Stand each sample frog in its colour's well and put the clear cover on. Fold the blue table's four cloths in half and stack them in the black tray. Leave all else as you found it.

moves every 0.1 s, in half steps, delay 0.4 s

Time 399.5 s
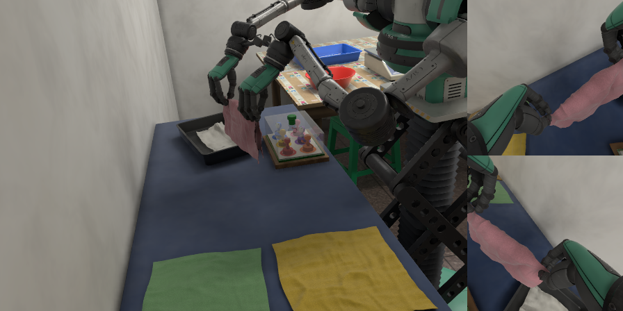C527 R484601542503600496416500445000t515540624i521554625m504554625r488548622l472550609e565536613 L504598497498600501593501536001t515460623i521447625m504441624r488448622l472446609e559581431

R500500500
hold
B500495500
B500487500
B500478500
B500469500
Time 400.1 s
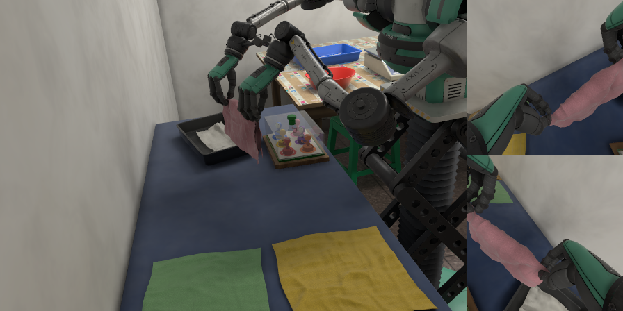C527 R484601542503600496416500445000t515540624i521554625m504554625r488548622l472550609e565536613 L504598497498600501593501536001t515460623i521447625m504441624r488448622l472446609e559581431

B500461500
B499454500
B499450500
B499446500
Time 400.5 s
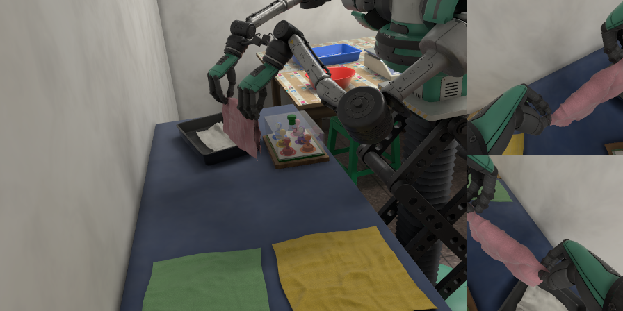C527 R483601547503600496416500445000t515540624i521554625m504554625r488548622l472550609e565536617 L503598501498600502593501536001t515460623i521447625m504441624r488448622l472446609e558581436

B500443500
B500442500
B500442501
B500444501
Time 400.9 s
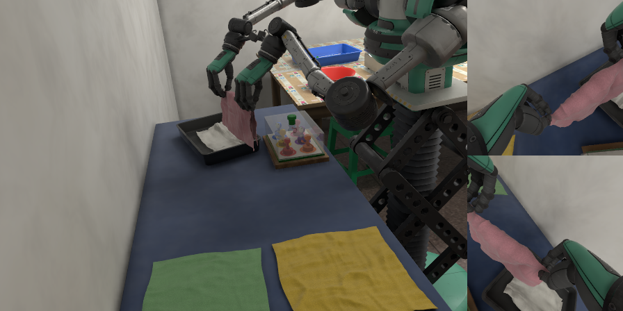C527 R481601566503600496416500445000t515540624i521554625m504554625r488548622l472550609e563536635 L501598521498600501593501536001t515460623i521447625m504441624r488448622l472446609e557581453

B499447500
B499452500
B499458500
B500466500
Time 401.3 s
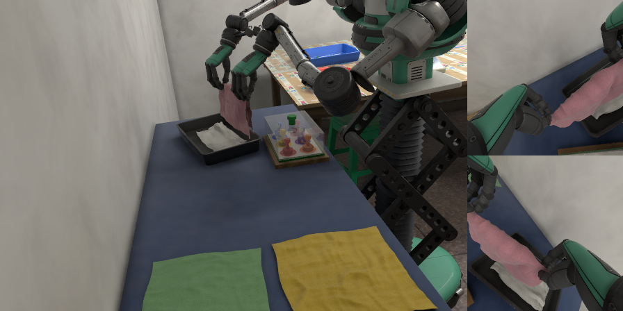C527 R479601589503600496416500445000t515540624i521554625m504554625r488548622l472550609e560536657 L499598544498600501593501536001t515460623i521447625m504441624r488448622l472446609e554581475

B500474500
B500482500
hold
hold
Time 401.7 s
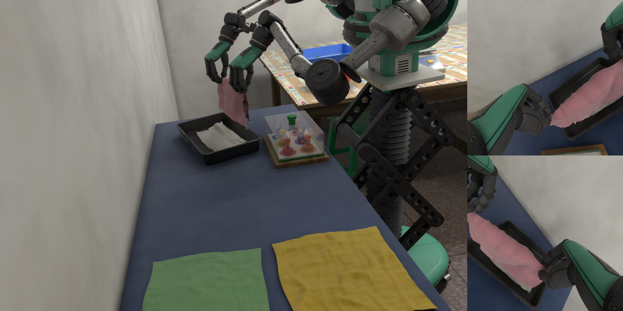C527 R477601608503600495416500445000t515540624i521554625m504554625r488548622l472550609e558536677 L497598563498600501593501536001t515460623i521447625m504441624r488448622l472446609e552581495

hold
hold
hold
hold
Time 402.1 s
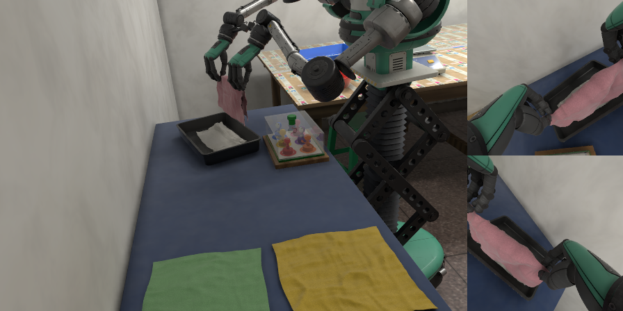C527 R476601614503600495416500445000t515540624i521554625m504554625r488548622l472550609e557536685 L496598569498600501593501536001t515460623i521447625m504441624r488448622l472446609e551581503

hold
hold
hold
hold
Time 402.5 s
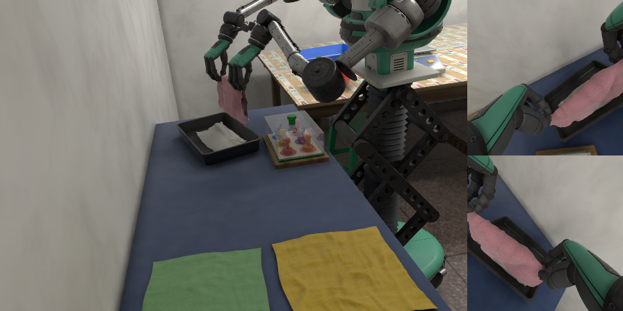C527 R476601613503600496416500445000t515540624i521554625m504554625r488548622l472550609e557536685 L496598568498600501593501536001t515460623i521447625m504441624r488448622l472446609e551581503

hold
hold
hold
hold
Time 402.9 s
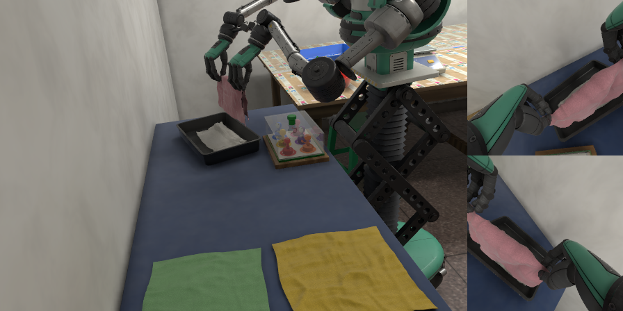C527 R476601613503600496416500445000t515540624i521554625m504554625r488548622l472550609e557536685 L496598568498600501593501536001t515460623i521447625m504441624r488448622l472446609e551581503

hold
hold
R500502500 L500502500
R500520500 L500514500e497496491
R500542500 L500528500e496492485
